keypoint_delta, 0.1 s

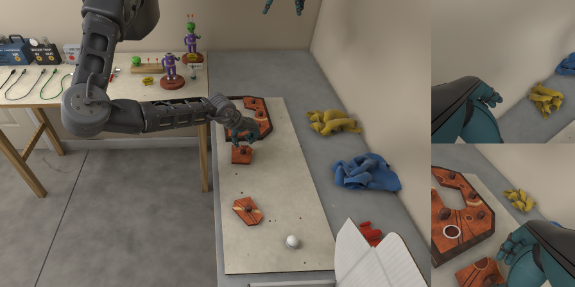R 100 684 693, -1 100 0, 89 1 45, 37, tips 15 21 125, 24 72 126, 7 73 126, -10 40 66. L 233 350 1004, 0 100 0, -100 0 6, 96, tips 15 12 123, 21 -106 124, 4 -106 125, -13 -107 122. Base. Camera 762, 0 71 71, 100 0 0

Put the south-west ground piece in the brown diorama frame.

R500509500506501502498500498t501500500i500500500m500499500r500500500 L500500500 B500500500
